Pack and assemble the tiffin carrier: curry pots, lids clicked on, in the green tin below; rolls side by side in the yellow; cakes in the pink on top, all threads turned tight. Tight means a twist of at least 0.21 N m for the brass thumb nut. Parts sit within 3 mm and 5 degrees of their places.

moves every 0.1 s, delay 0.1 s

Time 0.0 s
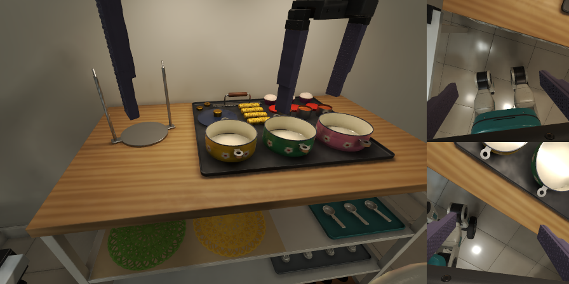C534 R544535335500600500585500552128e602494295 L463525294500600500585500552128e419492244 E468534

hold
R500503500 L500503500
R500510500e500509500 L500509500e500509500
R500516500e499517500 L500516500e501517500
R500517500e499519500 L500518500e501519500
R500513500e499514500 L500513500e501514500
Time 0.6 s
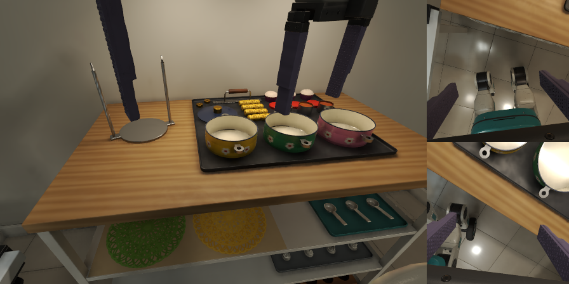C534 R544536335500600500585500552128e602494295 L463526294500600500585500552128e418492244 E468534

hold
hold
hold
L500501500
hold
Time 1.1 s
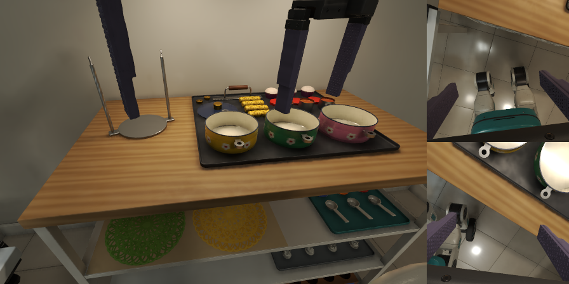C534 R544535335500600500585500552128e602494295 L463525294500600500585500552128e419492244 E468534

hold
B500500496
B500500489
B500500481
B500500474
R501500500 B500500467
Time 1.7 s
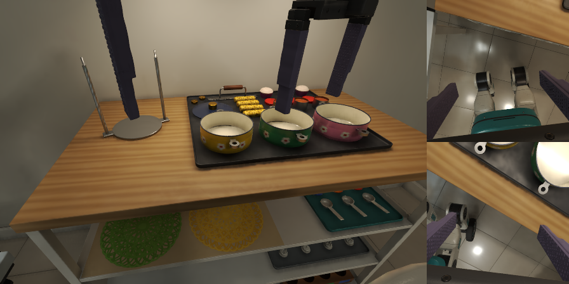C534 R544535335500600500585500552128e603494294 L463525294500600500585500552128e419492245 E468534

L501500500 B500500460
B500500453
B500500447
B500500442
B500500437
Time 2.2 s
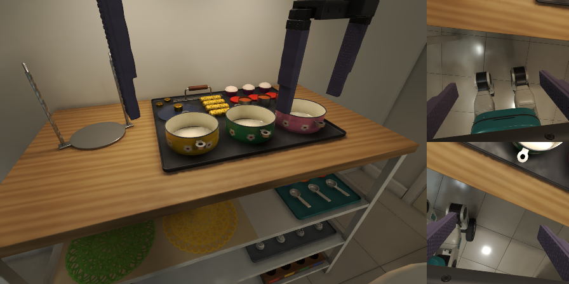C534 R544535335500600500585500552128e604494293 L463525294500600500585500552128e419492246 E468534

R501500500 B500500432
B500500428
B500500424
B500500421
L501500501 B500500419
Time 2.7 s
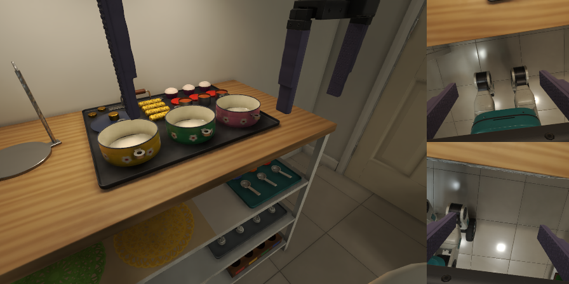C534 R544535335499600500585500552128e605494292 L463525294500600500585500552128e420492247 E468534

B500500418
L500500500 B500500417
R500500499 B500500417
B500500417
B500500418
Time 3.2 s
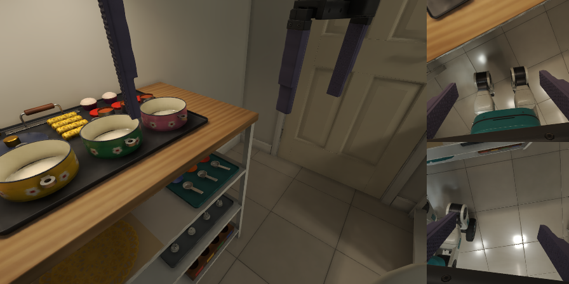C534 R544535335499600500585501552128e605494292 L463525294500600500585500552128e420492247 E468534

B500500420
B500500423
B500500426
B500500430
B500500434
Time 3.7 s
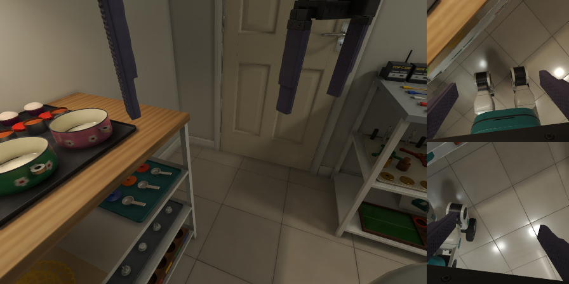C534 R544535335499600500585501552128e605494293 L463525294500600500585500552128e420492247 E468534

B500500439
B500500444
B500500450
R499500500 B500500456
B500500463
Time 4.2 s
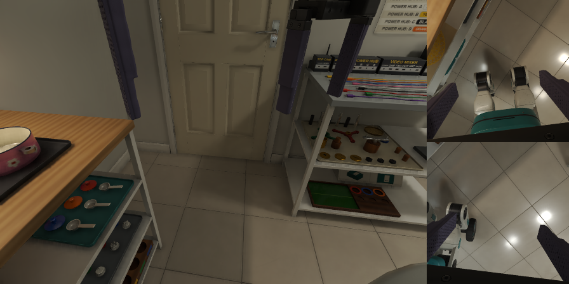C534 R544535335499600500585501552128e604494294 L463525294500600500585500552128e419492246 E468534

L499500499 B500500469
B500500477
B500500484
R499500501 L499500500 B500500492
B503500498
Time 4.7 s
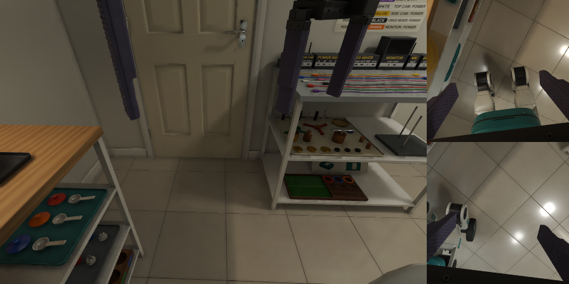C534 R544535335499600500585500552128e602494295 L463525294500600500585500552128e419492244 E468534

B512500500
B524500500
B537500500
B547500500
B555500500
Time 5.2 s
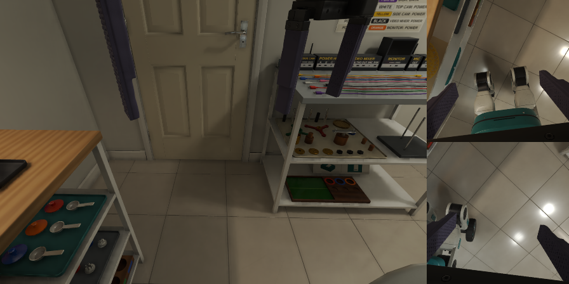C534 R544535336499600500585500552128e601494298 L463525294500600500585500552128e417492247 E468534

B560500500
B563500500
B563500499
B559500499
B553500500
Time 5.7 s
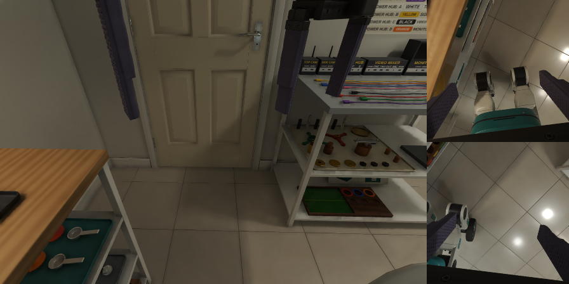C534 R544535336500600500585500552128e601494298 L463525294500600500585500552128e417492247 E468534

B545500500
B535500500
B523500500
B510500500
B502500503
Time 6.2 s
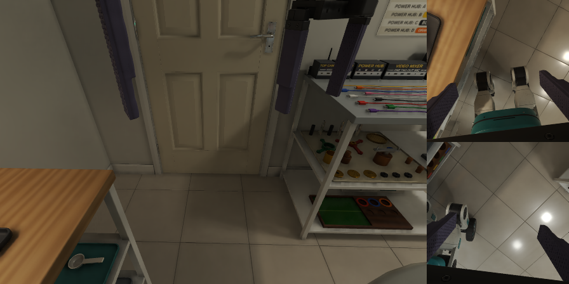C534 R544536336500600500585500552128e602494295 L463525294500600500585500552128e419492244 E468534

B499500508
B499500515
B500500522
R499500500 B501500528
B501500534
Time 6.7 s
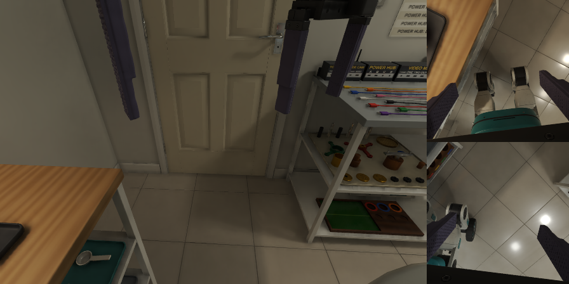C534 R544535336500600500585500552128e601494297 L463525294500600500585500552128e418492243 E468534

B501500541
B500500547
L499500500 B500500552
B500500557
R499500500 B500500562
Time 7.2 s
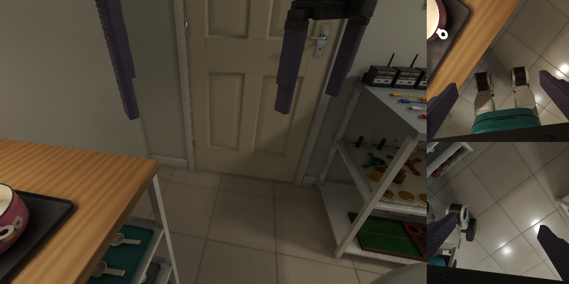C534 R544535336500600500585500552128e600493298 L463525294500600500585500552128e418492242 E468534

B500500566
L500500499 B500500570
B500500574
B500500577
B500500579
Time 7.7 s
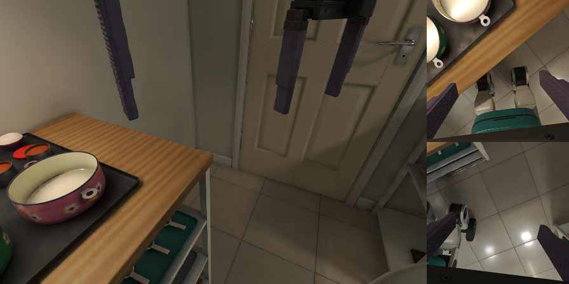C534 R544535336500600500585500552128e599493298 L463525294500600500585500552128e417492241 E468534

B500500581
B500500583
B500500584
B500500585
B500500584
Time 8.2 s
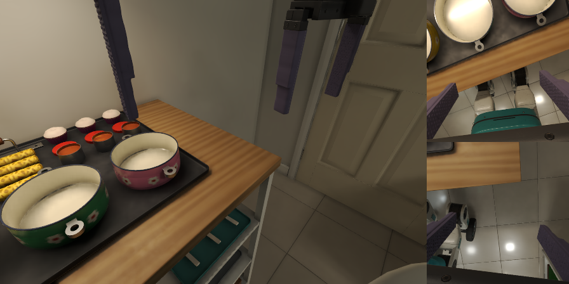C534 R544535336500600500585500552128e599493298 L463525294500600500585500552128e417492241 E468534

B500500583
B500500582
B500500581
B500500579
B500500576
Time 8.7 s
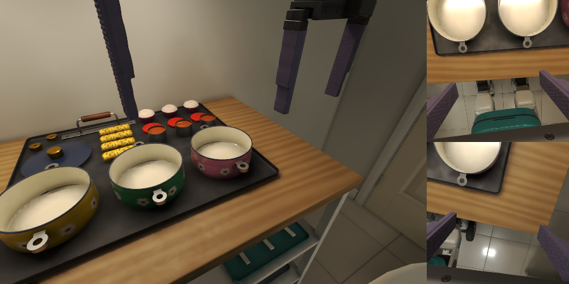C534 R544535336500600500585500552128e599493298 L463525294500600500585500552128e417492241 E468534

B500500572
B500500568
B500500564
B500500559
B500500554
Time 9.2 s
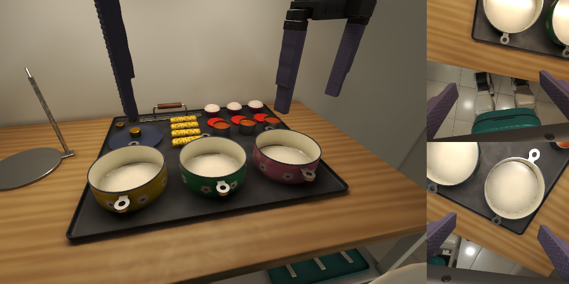C534 R544535336500600500585500552128e600493297 L463525294500600500585500552128e418492242 E468534

B500500549
B500500544
B500500538
R501500500 B500500531
B500500525
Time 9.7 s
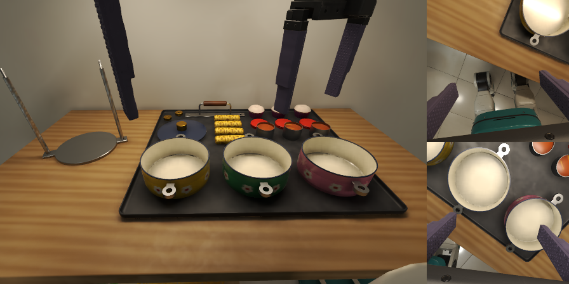C534 R544535336500600500585500552128e601493296 L463525294500600500585500552128e418492243 E468534

B500500518
L501500501 B500500511
R501500500 B500500505
hold
hold
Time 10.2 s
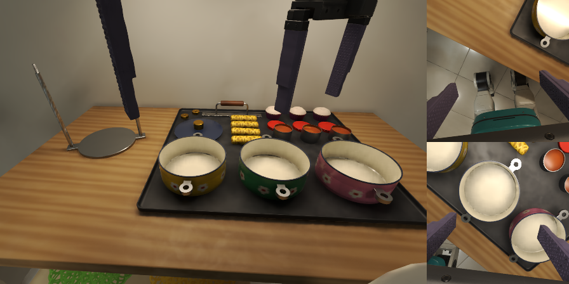C534 R544535336500600500585500552128e602494295 L463525294500600500585500552128e419492244 E468534

hold
hold
R500498500 L500498500
R500493500e500493500 L500493500e500493500
R500488500e500487500 L500488500e499487500
R500483500e500482500 L500484500e499483500
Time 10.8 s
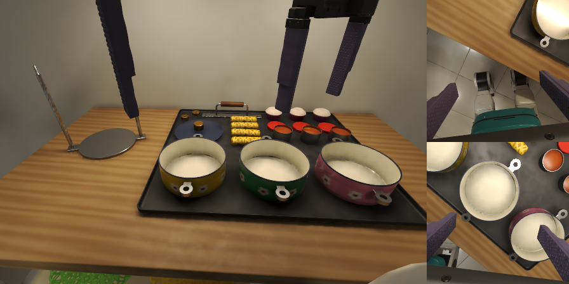C534 R544535336500600500585500552128e602493295 L463525294500600500585500552128e419492244 E468534

R500480500e500480500 L500480500e500481500
R500475500e499478500 L500475500e502478500
R500474500e498477500 L500474500e503477500
R500478500e499478500 L500477500e501478500
R500479500e500479500 L500478500e500478500
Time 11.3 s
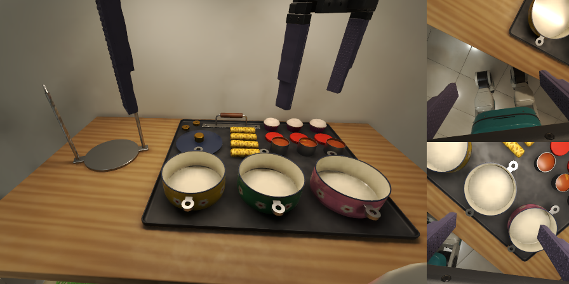C534 R544534336500600500585500552128e602493295 L463524294500600500585500552128e419492244 E468534

R500479500e500479500 L500479500e500479500
R500480500e500480500 L500480500e500480500
R500480500e500480500 L500480500e500480500
R500480500e500480500 L500481500e500480500
R500481500e500480500 L500482500e499480500
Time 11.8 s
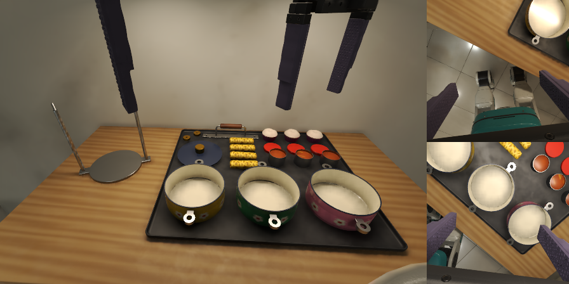C534 R544534336500600500585500552128e602493295 L463523294500600500585500552128e419491244 E468534

R500481500e500480500 L500481500e500480500
R500481500e500480500 L500480500e500480500
R500480500e500480500 L500480500e500480500
R500479500e500480500 L500479500e500480500
R500479500e500480500 L500480500e500480500
